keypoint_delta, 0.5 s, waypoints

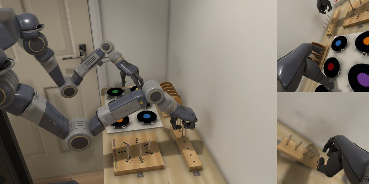R 169 596 716, 9 100 1, 98 -9 15, 8, tips 18 30 106, 18 64 108, 7 44 74, -10 40 66, -21 39 59. L -47 574 1044, 19 98 2, -79 14 59, 96, tips 15 12 123, 23 -106 124, 6 -106 125, -10 -40 66, -21 -39 60. Base. Camera 704, -1 50 86, 100 3 0

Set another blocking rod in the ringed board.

R514510505497500499506498500t500500500m500500499r500500500l500500500 L500500500t500500500i500500500r500500500l500500500 B500500500
